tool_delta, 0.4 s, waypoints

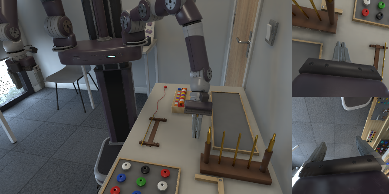R -534 316 739, 0 100 0, 100 0 -3, 94. L 147 464 523, -17 82 -55, -96 -1 28, 3. Base. Camera 519, -4 49 87, 100 8 0

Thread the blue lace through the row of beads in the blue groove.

R500500500500500500500 L523506539491502514497 B500500500
